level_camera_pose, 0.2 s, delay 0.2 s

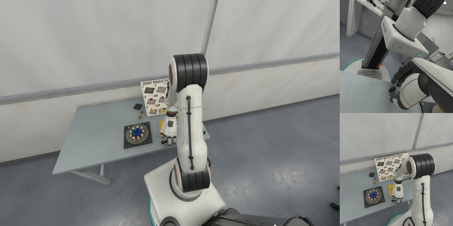R 20 767 382, 1 100 -6, -13 -6 -99, 27, tips 22 42 176, 33 91 178, 9 91 178, -14 57 93, -30 55 84. Camera 804, 0 77 64, 100 0 0
R505692346501600494487494401027t500500500i500500500m500500500r500500500l500500500

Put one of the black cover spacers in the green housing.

R505693345501600494487495401025t500502501i500497500m500498500
